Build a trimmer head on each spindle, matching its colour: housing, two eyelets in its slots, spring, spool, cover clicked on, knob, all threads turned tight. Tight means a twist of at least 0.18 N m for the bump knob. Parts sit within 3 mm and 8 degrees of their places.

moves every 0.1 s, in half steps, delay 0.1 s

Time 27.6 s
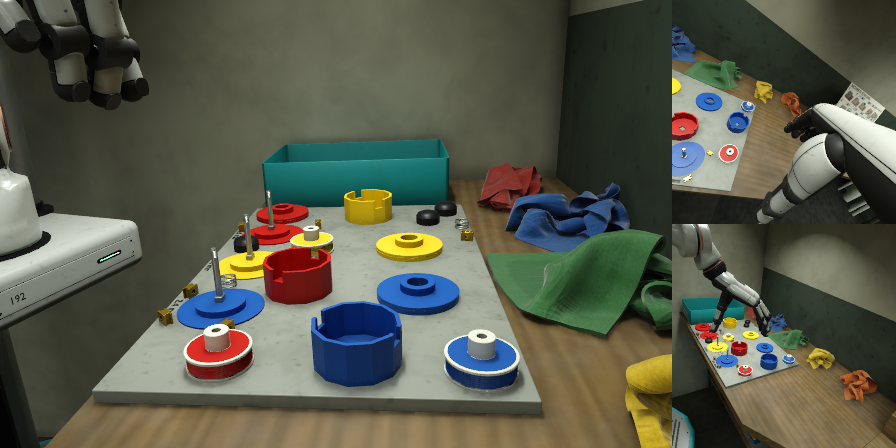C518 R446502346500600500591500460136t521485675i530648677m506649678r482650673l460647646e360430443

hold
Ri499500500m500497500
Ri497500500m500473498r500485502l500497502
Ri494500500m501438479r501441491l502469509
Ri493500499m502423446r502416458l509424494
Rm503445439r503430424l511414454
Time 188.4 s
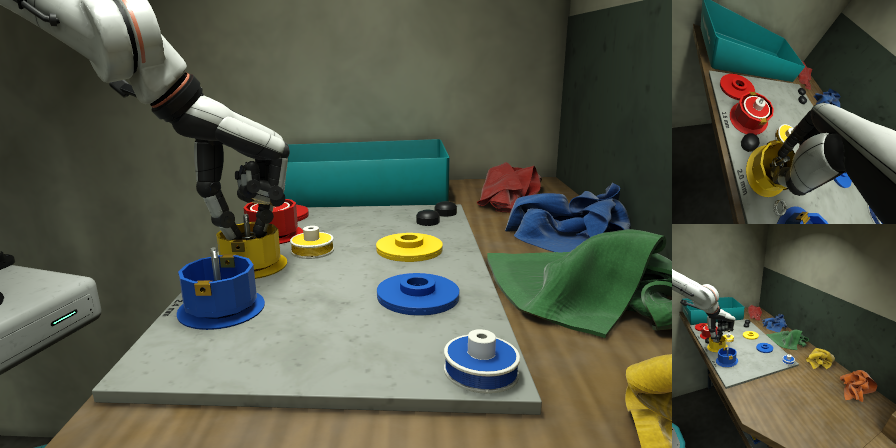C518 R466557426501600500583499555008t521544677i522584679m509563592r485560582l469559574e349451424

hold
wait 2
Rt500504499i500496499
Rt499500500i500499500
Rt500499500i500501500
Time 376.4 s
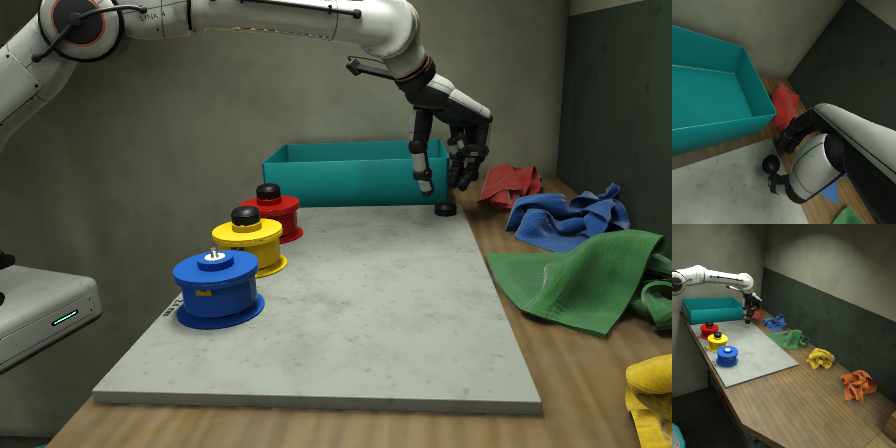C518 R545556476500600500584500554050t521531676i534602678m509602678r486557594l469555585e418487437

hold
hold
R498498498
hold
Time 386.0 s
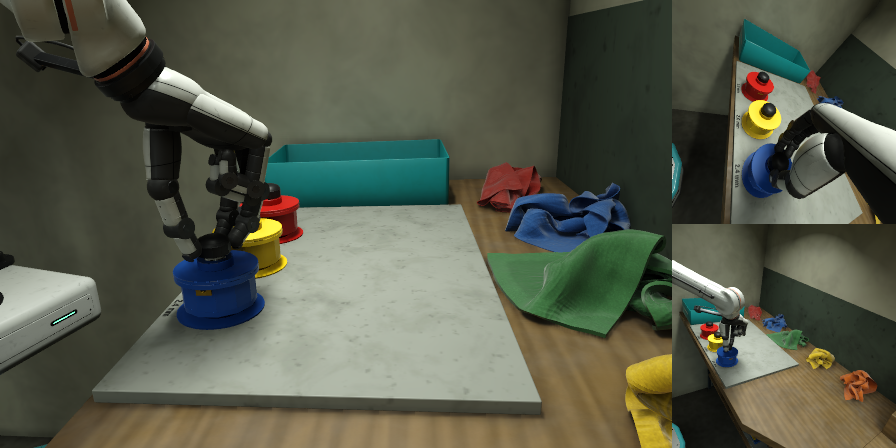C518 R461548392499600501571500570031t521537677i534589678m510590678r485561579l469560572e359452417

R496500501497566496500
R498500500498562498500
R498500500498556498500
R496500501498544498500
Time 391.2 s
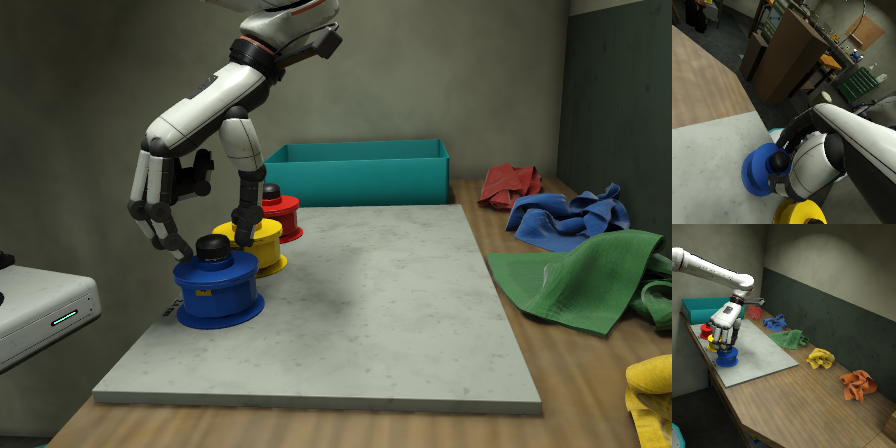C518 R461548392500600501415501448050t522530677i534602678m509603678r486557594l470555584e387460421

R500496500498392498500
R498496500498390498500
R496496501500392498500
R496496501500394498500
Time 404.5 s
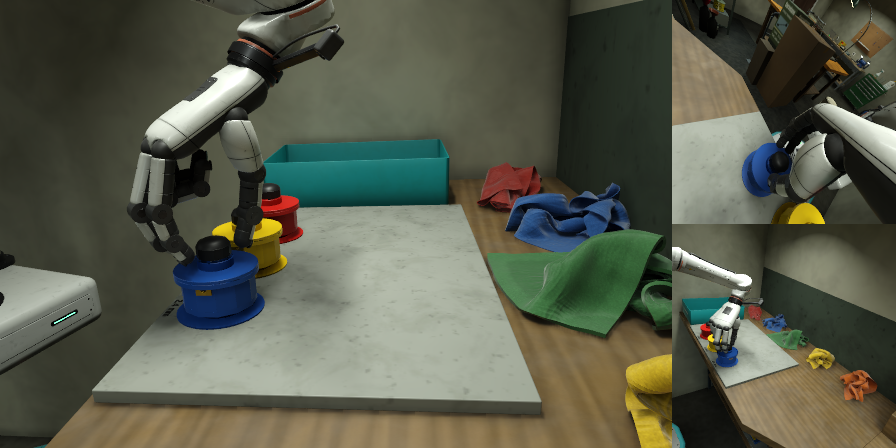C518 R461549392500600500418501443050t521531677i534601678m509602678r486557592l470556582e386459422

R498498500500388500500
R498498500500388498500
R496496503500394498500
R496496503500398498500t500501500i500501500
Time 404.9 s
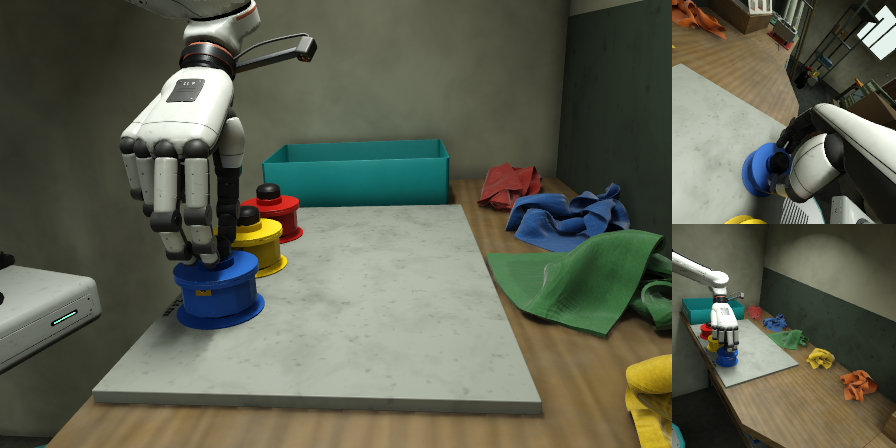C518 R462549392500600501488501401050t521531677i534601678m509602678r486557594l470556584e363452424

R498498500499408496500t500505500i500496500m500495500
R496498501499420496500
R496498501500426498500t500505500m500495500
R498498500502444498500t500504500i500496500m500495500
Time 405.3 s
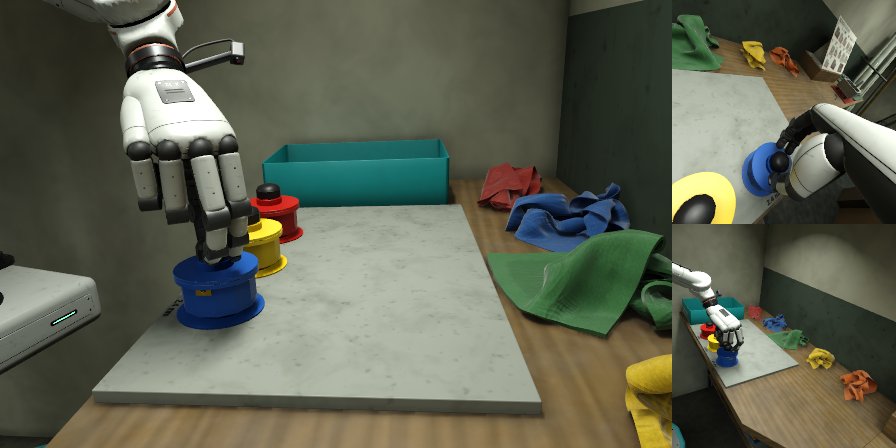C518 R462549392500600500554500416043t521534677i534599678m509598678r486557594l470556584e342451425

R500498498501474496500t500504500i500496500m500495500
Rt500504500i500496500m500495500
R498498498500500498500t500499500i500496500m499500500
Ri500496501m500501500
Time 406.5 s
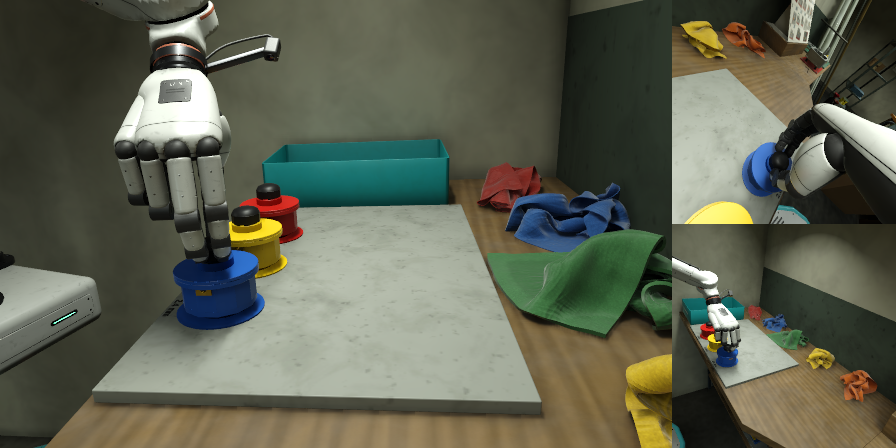C518 R461549392502600500502500400031t521539676i534592677m509592678r486557588l470557579e357451424

R500500498502612502500r500501496l500501497
R498500498502610502500
R498500498503610504500r500501496l500501497
R498500498503610504500
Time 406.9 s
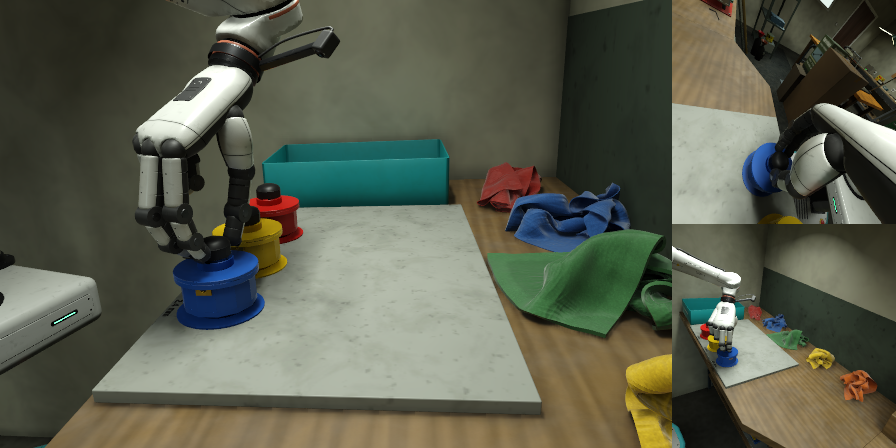C518 R461549392502600499427501431031t521539676i534592678m509592678r486558583l470558575e381457423

R498500498502610502500
R496500499502610500500m499493498r499502498l500501499
R496500499504608499500
R496498499504606499500t501511498i499496499m500495499r500501499
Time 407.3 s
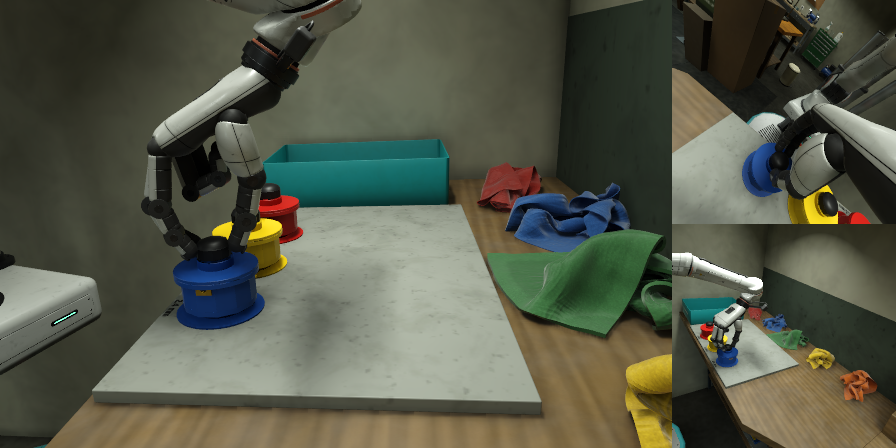C518 R461549392500600498400500507031t521539676i534592678m509592677r486559581l469559573e395465415

R496498499504600499500t500503500i500499500m501499500r500499501l500499500
R496498501504592497500t501500500i500501500m501501500
R498498500504564497500t501499500i500502500m500502500r500499501
R498498498504526497500t501499500i500503500m500503500
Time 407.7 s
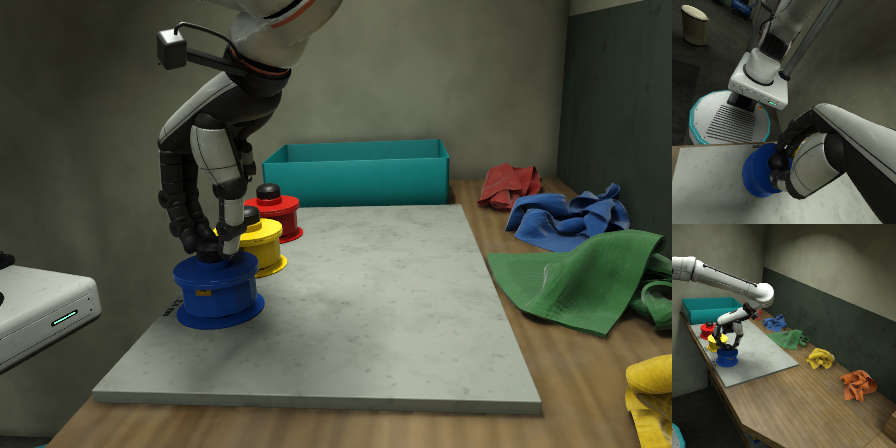C518 R461549392499600499433500574034t520537677i534592678m509593678r486559581l468559573e393465407

R498500498501480496500t501499500i500503500m500503500l501500500
R498498500501436496500t501495500i500507500m500507500r500499503l501500502
R500498502500414500500t500494500i500507500r500497504l501498505
R500500500500406500500t500496500m500505500r500499508l500499504
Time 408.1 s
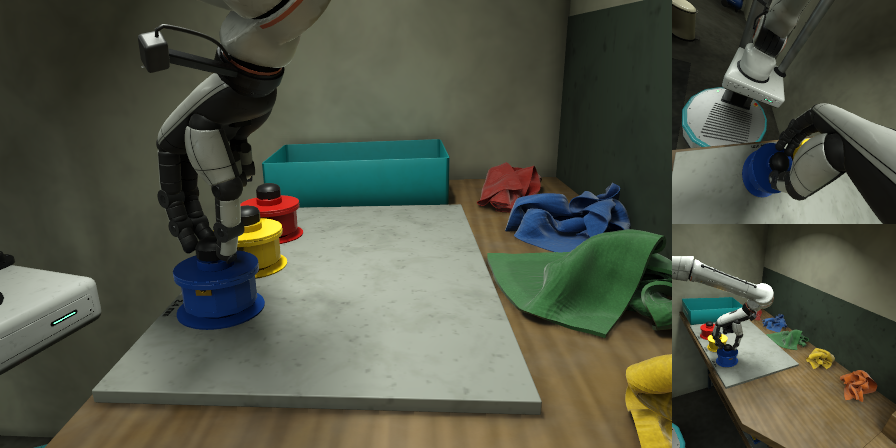C518 R461549392501600500425500567040t521535677i534596678m509597678r486558581l469558573e394465408

R500500500500400500500r500500505l501498507
R498498500498394502500i500501500r500500504
R500498502498390502500r500500503l501499505
R500498500498388500500r500500503
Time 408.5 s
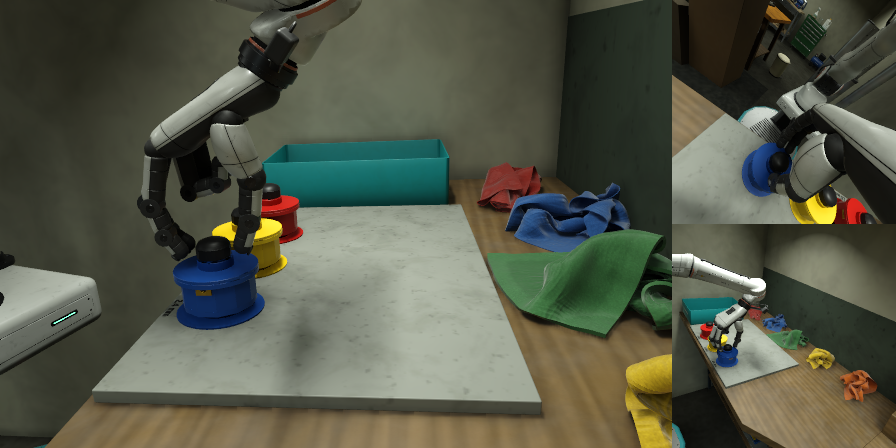C518 R461549392501600501400501498049t521531677i534602678m509602678r486557589l470556581e394465416

R498498500498390500500r500500503l500500502
R498498500498390500500r500500503l500500502
R500496500498390498500
R498496500498388498500
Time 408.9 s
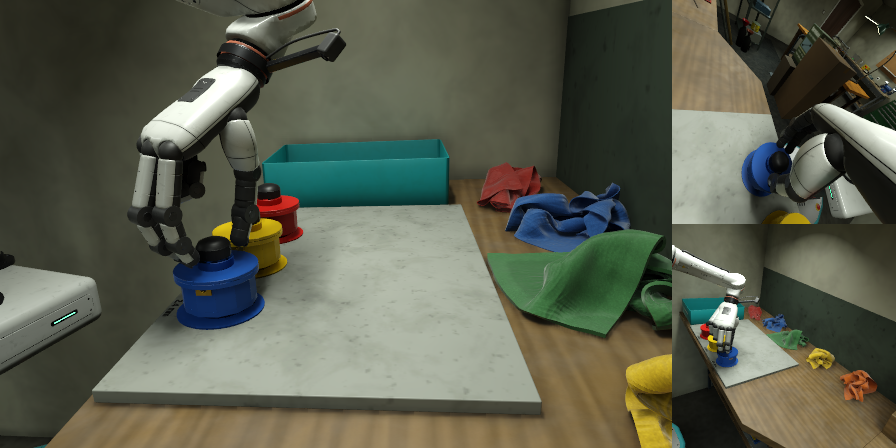C518 R461549392500600501434500425050t521531677i534602678m509602678r486556593l470556584e380457423

R498496500500390498500
R498498502500394498500
R496498503500398498500t500502500i500499500m500498500
R496498503500408498500t500506500i500496500m500495500
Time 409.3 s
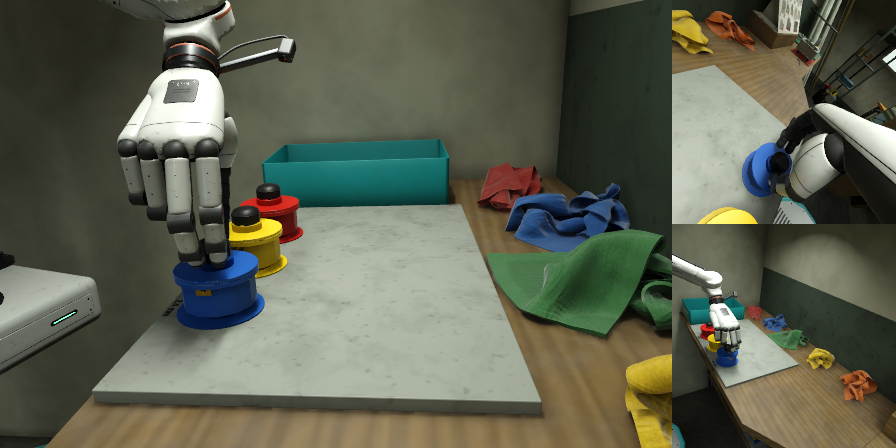C518 R462549392500600501510501401050t521531677i534602678m509602678r486556594l470556585e356451424

R498496500499420496500
R498498500501428496500t500505500i500496500m500495500
R498496500501450496500t500505500i500496500m500495500
R498496498499480496500i500496500m500495500
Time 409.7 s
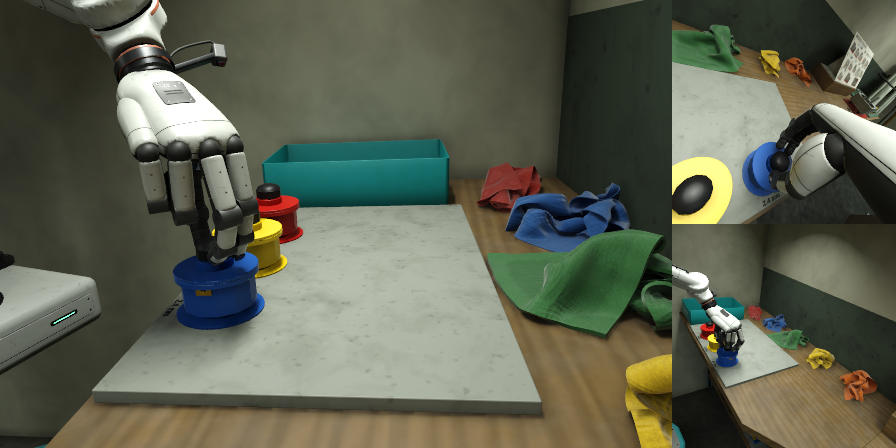C518 R462549392499600500567501426039t521537677i534598678m509597678r486556594l470556585e339451425

R500498498500496498500t500499500i500496500m500495500
R500498498i500496500m500500499
Ri500496500
Ri500495500
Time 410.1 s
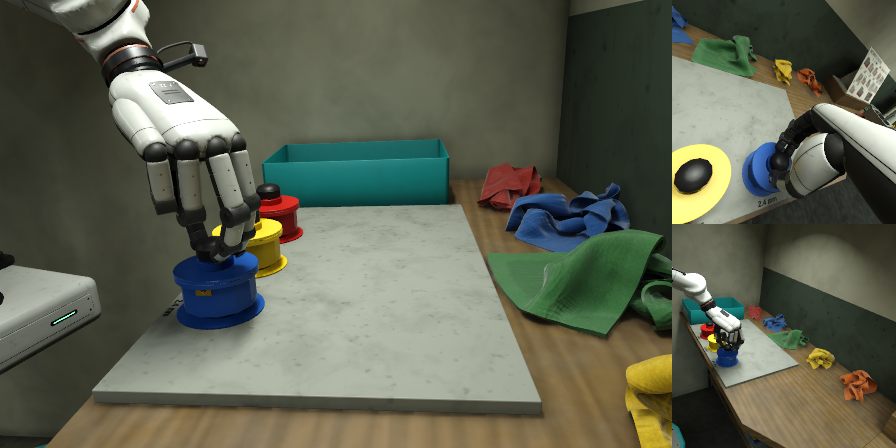C518 R462549392501600500574500433035t522536677i534593678m509594678r486556594l470556585e337451426

R498500500500522500500t500506499i500499500m499496500r500501499l501500499
R498500500500550500500t500511498i499497499m499494499r500500496l501500496
R500500498500568500500t501511498
R500500498500578500500t501511497i499495498m500493498r500500496l501501496
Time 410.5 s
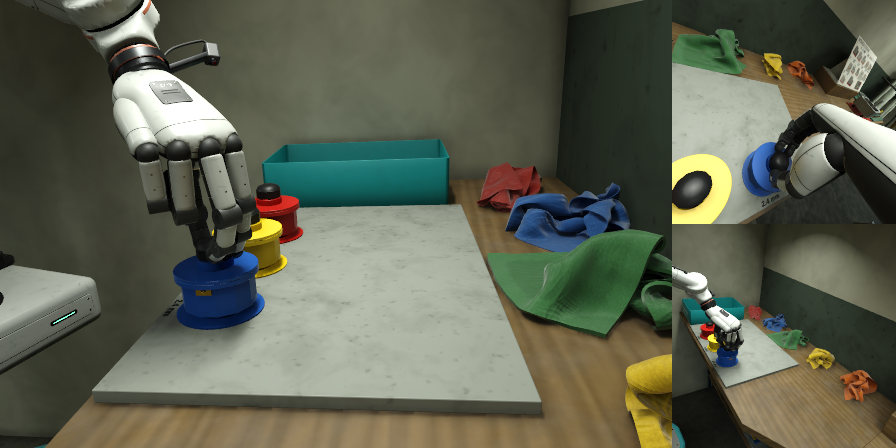C518 R462549392501600501560500420033t521538677i534592678m509593678r486557592l470556583e340451425

R500500498498592502500t501513497i499494498r500500496l501501496
R500500498498600502500t501515496i499493498m500492497r499500496
R500500498500604502500i499494498r499501496l500500497
R498498498501610504500r500501496l500500497
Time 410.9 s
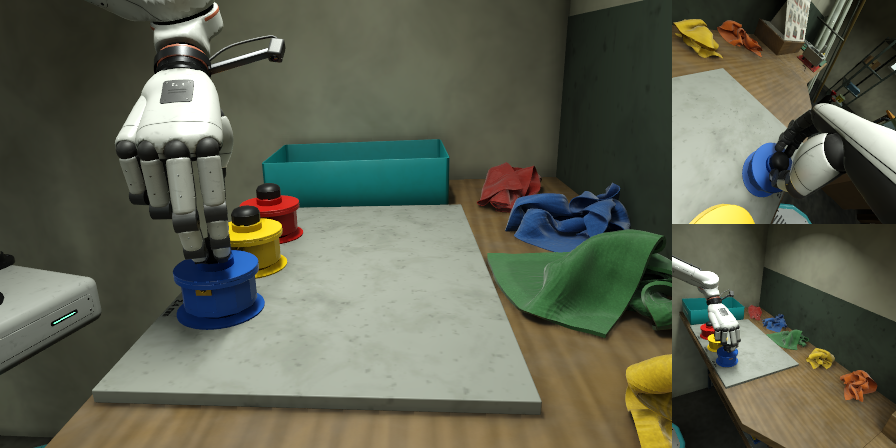C518 R462549392502600500499500400032t522539677i534591678m509592678r486556587l471557578e358451424

R498498498503610504500r500501496l500501497
R498500498502612502500
R498500498502610502500r499501497l500501497
R498500498502612502500
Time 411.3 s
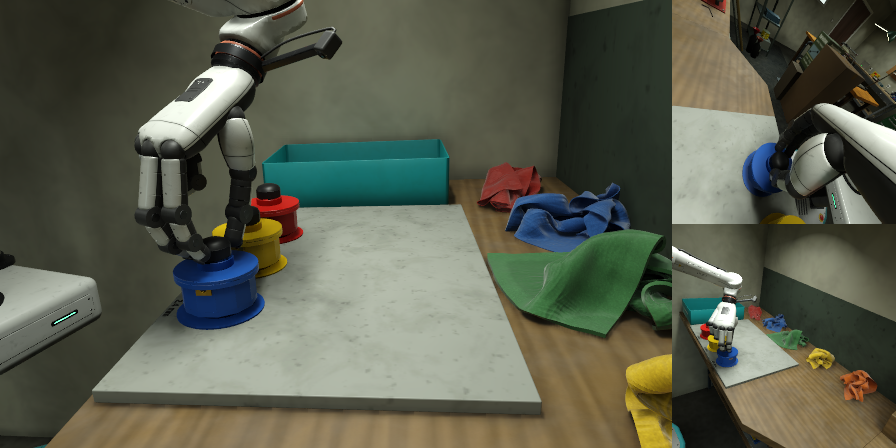C518 R461549392502600499425501434031t522539676i534591677m509592678r486557582l470558575e382458423

R496500501502612502500t500515497r500502498l500501498
R496498501502608502500
R498498500504606499500
R498500500504602499500t500509498i500497500m500496499
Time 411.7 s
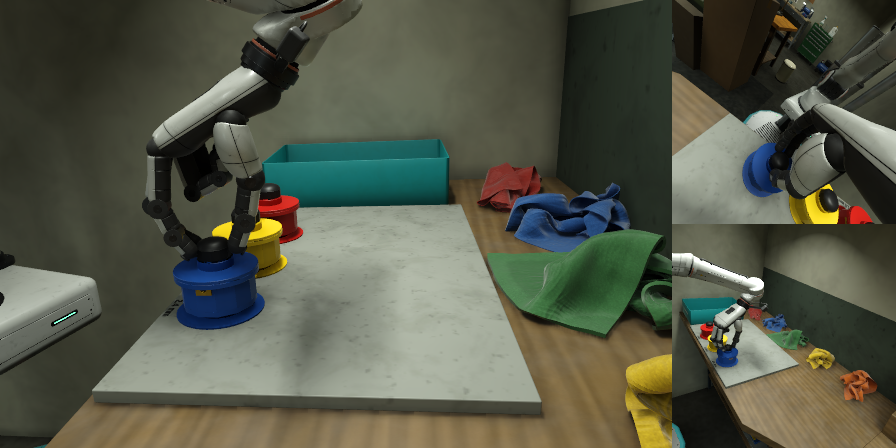C518 R461549392500600498403500522031t521539677i534591677m509592678r486559580l469559572e396466412

R496498501504596499500t500501500i500499500m500499500r500499500
R496498501504590497500t500499500i500501500m500501500
R498498500502560498500t500499500i500502500m500501500
R498498500502520498500t501498500i500503500m500502500
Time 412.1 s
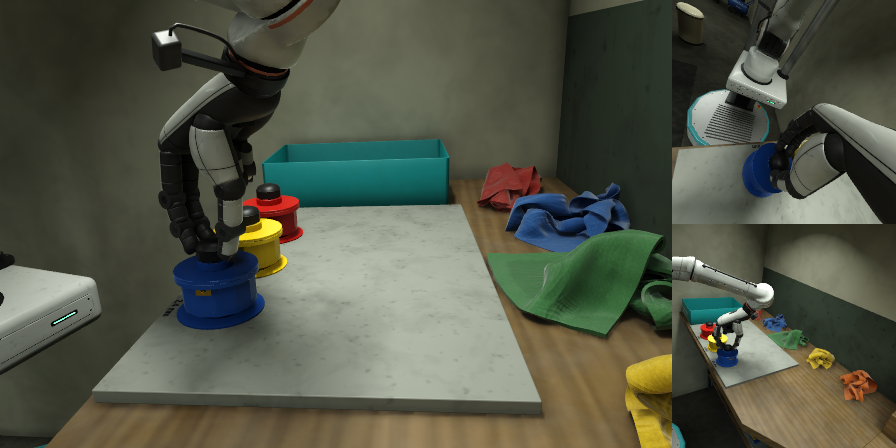C518 R461549392499600499435500576034t521537677i534592678m509593678r486558580l469559572e393465407

R498498500504468497500t501498500i500503500m500502500
R498498500502430498500t501493500i500507500m500508500r500499503l501498503
R500500500500412498500t500495500i500507500r500499508l500498505
R500500500500404500500r500499507l501496506
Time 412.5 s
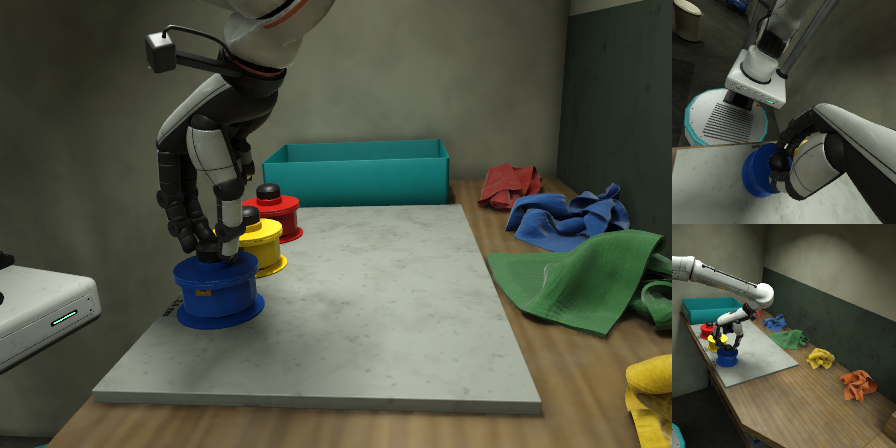C518 R461549392501600500418500558045t521532677i534598678m509599678r487557582l469558574e395466410

R500500500498398502500l501499507
R498500502498394502500i500501500r499500503
R498498500498392500500r499500503l500501504
R498496500498390500500r500500503
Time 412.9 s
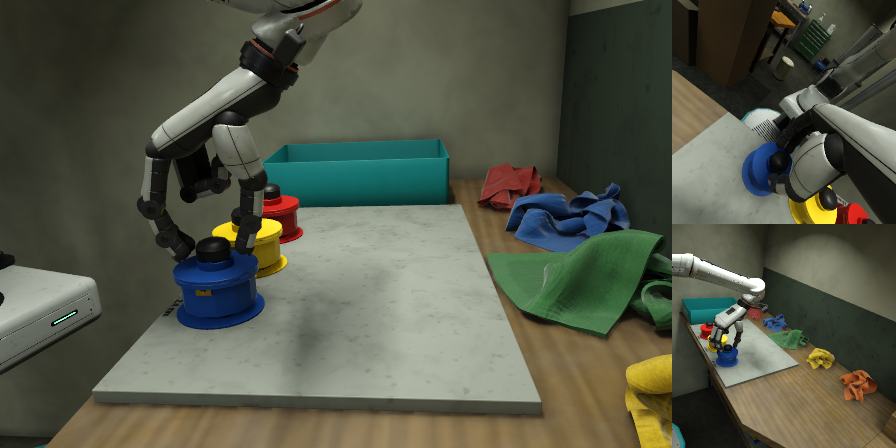C518 R461549392501600501401501484050t521530677i534602678m509602678r486557589l470556582e392463418

R500496500498388500500r500500503l500500502
R500498500498388500500r500500503
R498496500498388498500r500500503l501499501
R498496500498388498500
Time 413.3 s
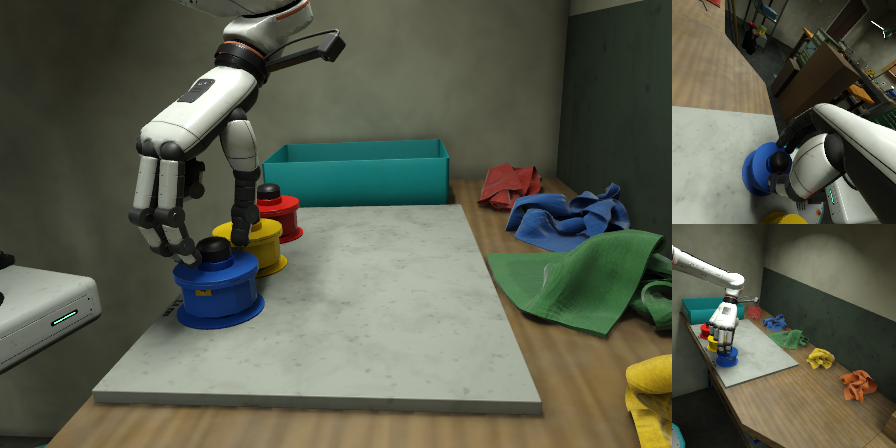C518 R462549392500600501446501416050t521530677i534602678m509602678r486557593l469556584e373454424

R498496500498392498500
R498498502500394498500
R496498503500400498500t500504500i500498500m500497500
R496496501499412496500t500506500i500496500m500495500
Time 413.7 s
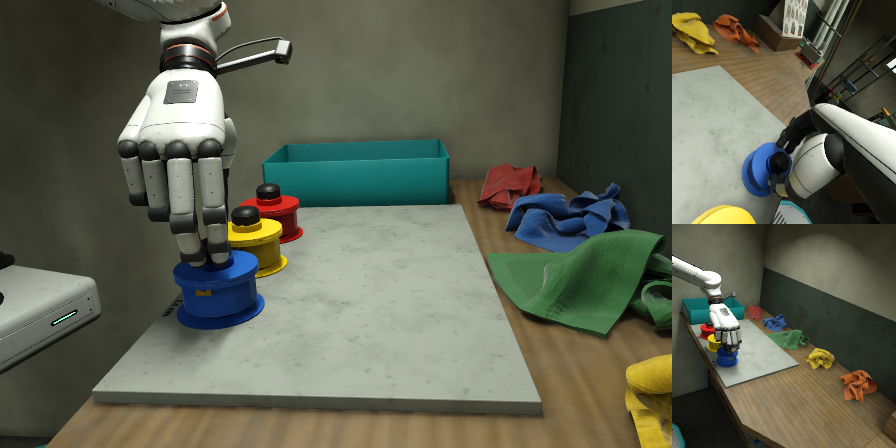C518 R462549392499600500515500401050t521530677i534602678m509602678r486557594l470555584e355451424

R498496500501424496500t500506500i500496500m500495500
R498498500502432498500t500506500i500496500m500495500
R498498498499456496500t500505500i500496500m500495500
R500496498499484496500t500505500i500496500m500495500
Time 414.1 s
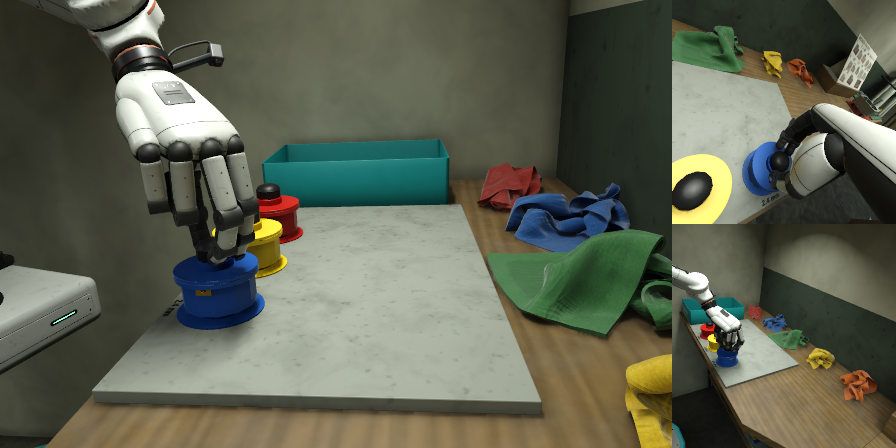C518 R461549392499600500569501427039t522537677i534597678m509596678r486557594l470555584e339451425

Rt500500499i500496500m500495500
Ri500496500m500500499
Ri500496500
Ri500501500m500499499
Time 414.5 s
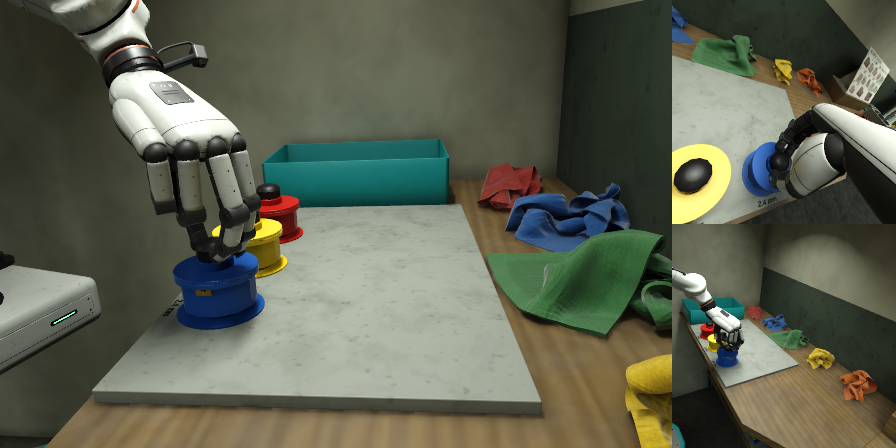C518 R462549392501600500574500432035t522536677i534592678m509593678r486557594l470555584e337451426

R498500500500514500500t500507499i499499499m500495499r500501499
R498500500500542500500t501512498i499496499m500493499r500500496l501500496
R500498500500562500500t501510498m500494499
R500500498500574500500t501511498i499494499m500493498r500500496l501501496
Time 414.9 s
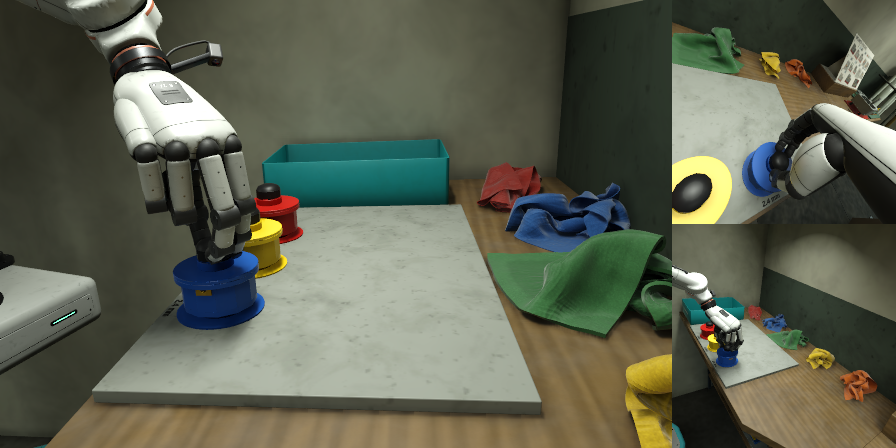C518 R461549392501600500553500415033t522538676i534592678m509593678r486557591l470555581e342451425

R500500498500588502500t501512497r500500496l501501496
R500500498500600502500t501514497i499494498m499492497r500500496
R500500500500604502500t501515496r500501496l500501497
R500500500501608504500r499501496l500501497
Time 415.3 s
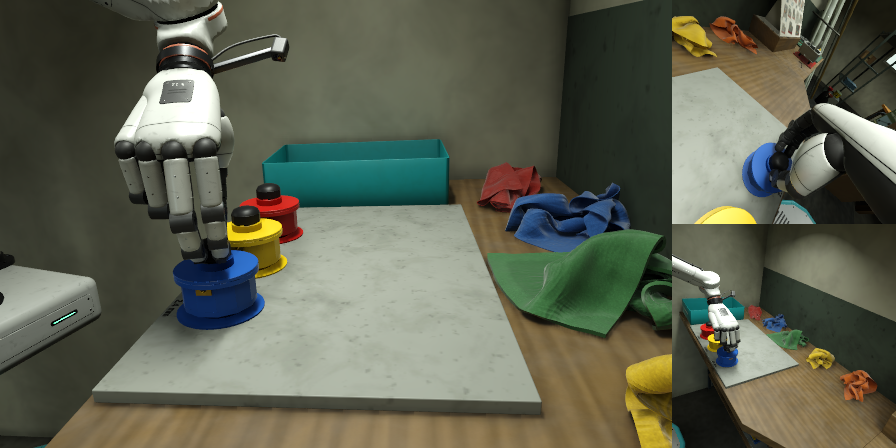C518 R462549392502600500494500400032t522538677i534591678m509592678r487557586l471556578e356451424

R498500498501610504500r499501496l500501497
R498500498500610502500
R498500498502610502500r500501497l500501498
R498500498502610502500
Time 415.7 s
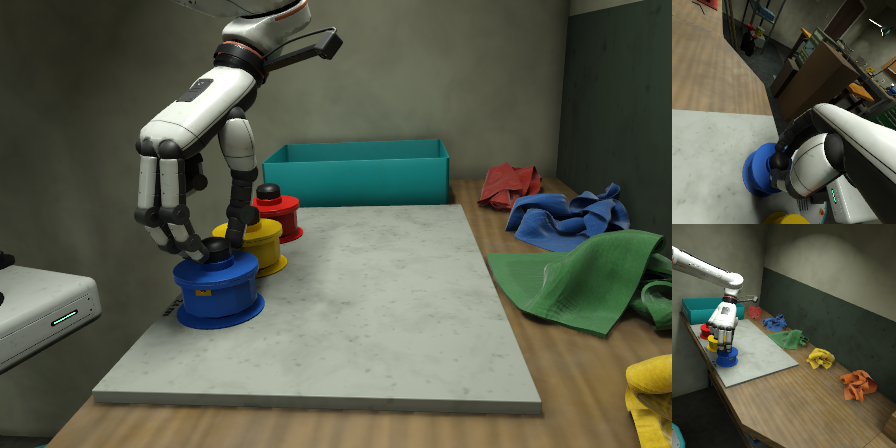C518 R461549392502600499422500438032t522538676i534592678m508592678r486557582l470557574e381457423

R498500498504610501500
R498500500504612501500r499502499l500501499
R496500501504608499500
R496500501502604500500t500511498i499495499m500494498r500501499
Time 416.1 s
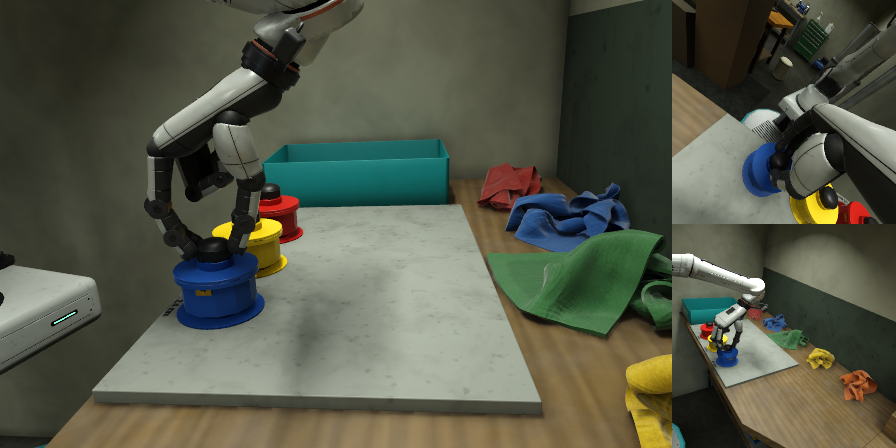C518 R461549392500600499401500516032t522539676i534592678m508592678r486559580l469559573e395465415

R496498501504600499500t500504500i500499500m500498500r500499500
R498498500504596499500t500499500i500501500m500501500l500499501
R498498500504570497500i500502500m500502500r500499501
R498498500502532498500t500499500i500502500m500502500
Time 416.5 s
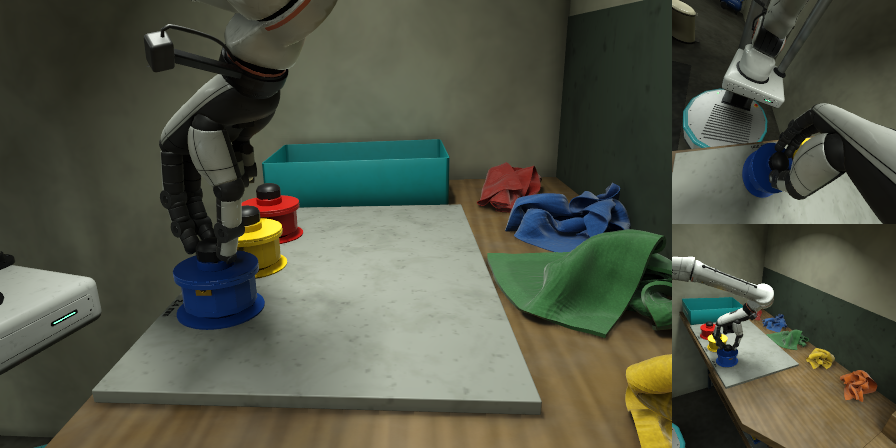C518 R461549392499600499440500580035t521536677i534593678m509593678r486558581l468558573e392465406

R498498500501484496500t500498500i500503500m500502500l501500500
R498498500502440498500t500495500i500506500m500507500r500500502l501499502
R498500500502414500500t500494500i500507500m500508500r500499506l502497504
R500500500500402500500t500497500i500506500r500498505l502496505
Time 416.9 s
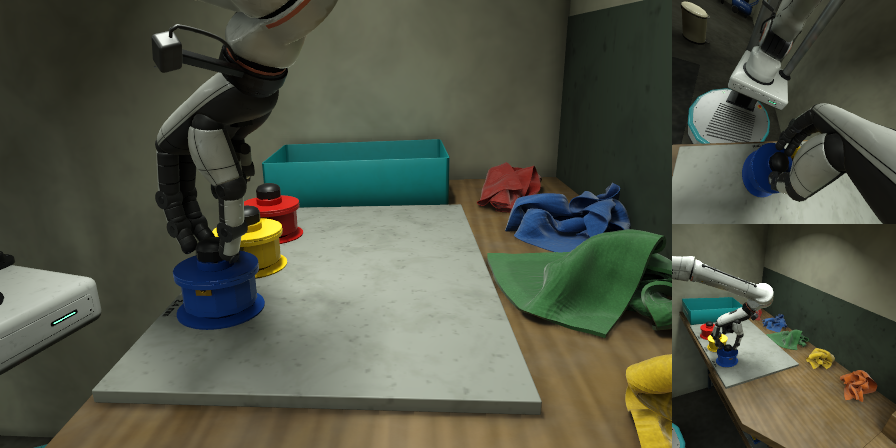C518 R461549392500600500421500562043t521533677i534597678m509598678r486558582l469558574e394466408

R500500500498398500500t500499500r500499508l501499507
R498498500498396500500r500500506l500500505
R498498500498392502500r500501505l500501504
R500498500498390502500l500500502
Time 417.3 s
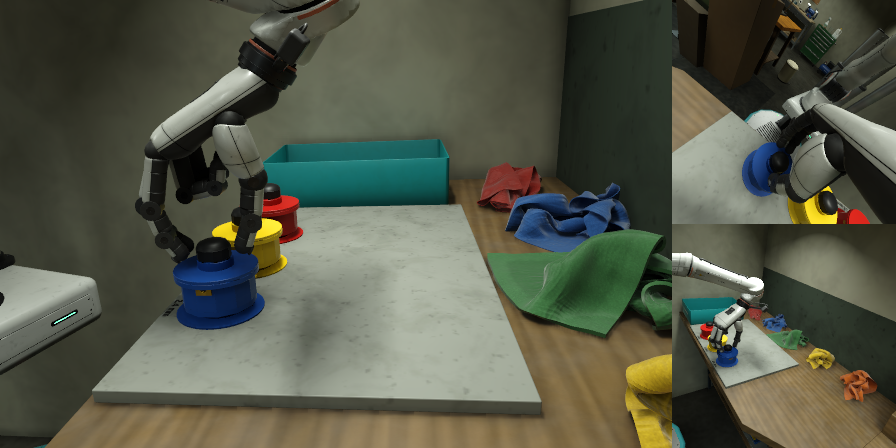C518 R461549391501600501401501489050t521531677i534602678m509602678r486557591l470555582e394465416

R500498500498392500500r500500502l500500502
R498498500498394500500
R498496500498392500500
R498496500498394498500
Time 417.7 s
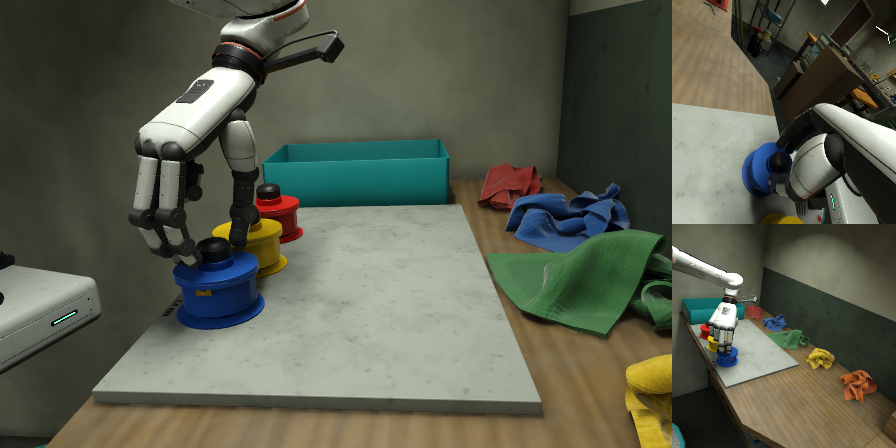C518 R461549392500600501440500420050t521531677i534602678m509602678r486557593l469555584e381457423

R498496500500394498500
R498498502500394498500
R498498502500398498500
R496498501500406498500
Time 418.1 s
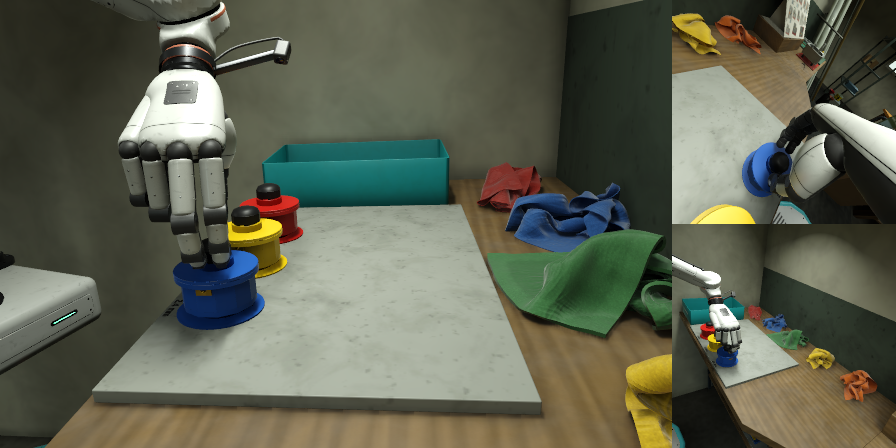C518 R462549392499600500517501401050t521531677i534602678m509602678r486557594l470555584e357451424

R496498501499418496500
R496498501501426496500
R498496500501442496500
R498496500499454496500
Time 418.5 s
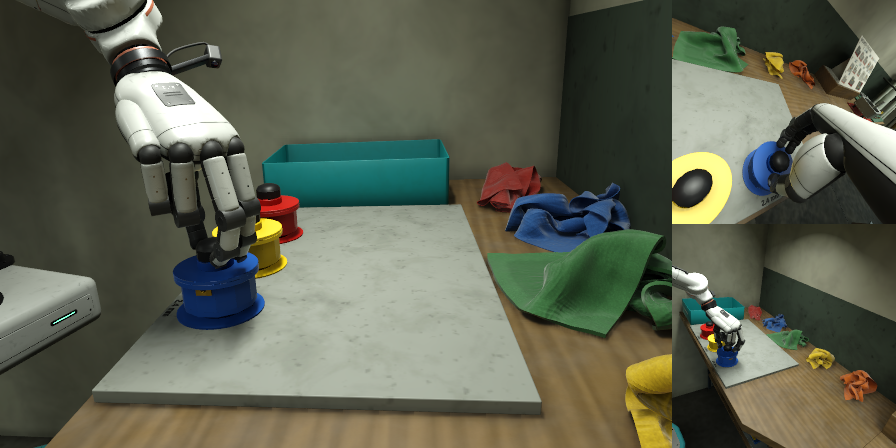C518 R461549392500600500570500428050t521531677i534602678m509602678r486557594l470555584e340451425

R498498500500458498500
R498498498502460498500
R500500498502460498500
R500498498502462498500
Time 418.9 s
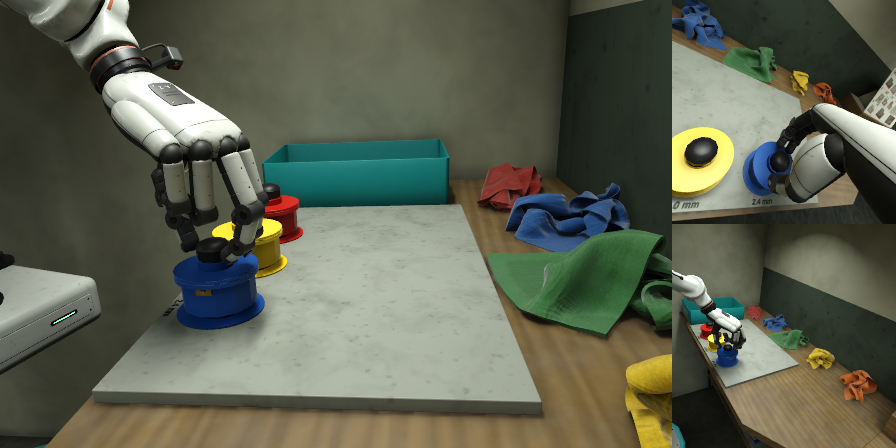C518 R461549392500600500589500454050t521531677i534602678m509602678r486557594l470555584e335452427

R500498498502462498500
R500498498502462498500
R500498498500464500500
R500498498500464500500
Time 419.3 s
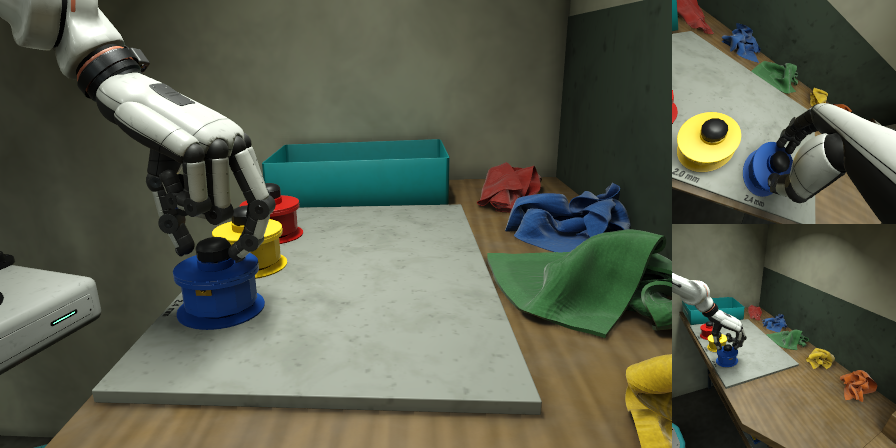C518 R461549392500600499599500484050t521531677i534602678m509602678r486557594l470555584e337451428

R498498498502462500500t500505500i500497500m500495500
R498498498502456500500i500496500
R500498500502452498500t500505500i500496500m500495500
R500500500502452498500t500504500i500496500m500495500
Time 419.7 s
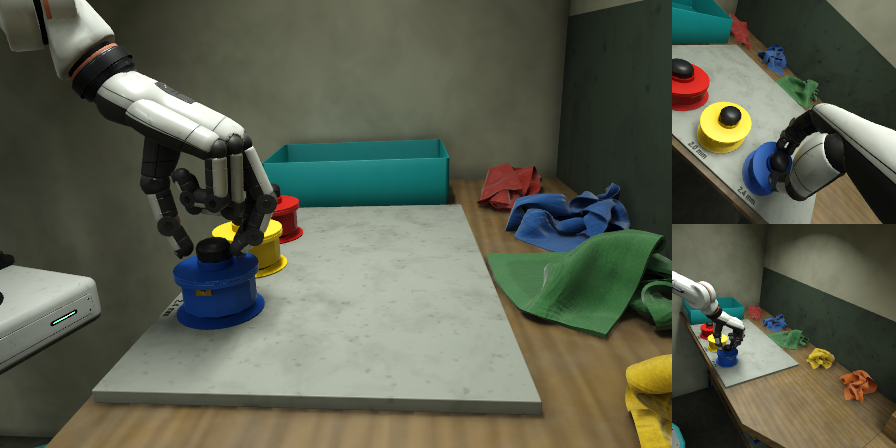C518 R461549392500600499599500512042t521535677i534599678m509598678r486557594l470555584e341451427

R500498498502454500500t500504500i500496500m500495500
R500498498502470500500t500499500i500496500m500495500
Ri500496501m500498500
Ri500496501m500500499
